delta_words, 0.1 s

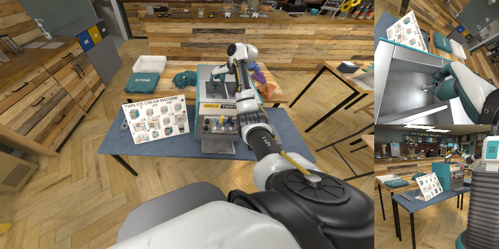R 167 435 630, 3 100 6, -84 -1 54, 5, tips 16 35 124, 24 56 125, 6 54 125, -10 43 56, -22 42 51. Base. Head -20 52. Camera 1544, 0 79 62, 100 0 0

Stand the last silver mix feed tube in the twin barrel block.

R down 4 away 1 tipaway 0 close 5t499513495i499497499m499490495r500500500l501499501 B500500500
